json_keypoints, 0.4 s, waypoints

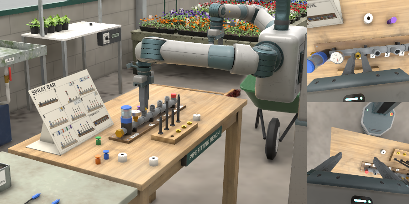R 440 -282 268, 0 0 -100, 0 100 0, 128. L 650 137 99, 0 0 -100, 0 -100 0, 23. Base. Camera -354 2110 842, 41 -86 -31, -90 -44 0
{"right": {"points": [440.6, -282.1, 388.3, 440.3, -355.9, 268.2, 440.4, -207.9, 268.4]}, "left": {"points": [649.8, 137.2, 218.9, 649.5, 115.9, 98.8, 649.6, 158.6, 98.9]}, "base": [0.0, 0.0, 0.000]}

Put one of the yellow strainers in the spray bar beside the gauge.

{"right": {"points": [440.3, -281.9, 388.4, 440.1, -355.9, 268.3, 440.2, -207.9, 268.4]}, "left": {"points": [650.2, 137.2, 216.9, 649.9, 102.5, 96.9, 650.1, 172.2, 97.0]}, "base": [-0.2, 0.2, 0.000]}
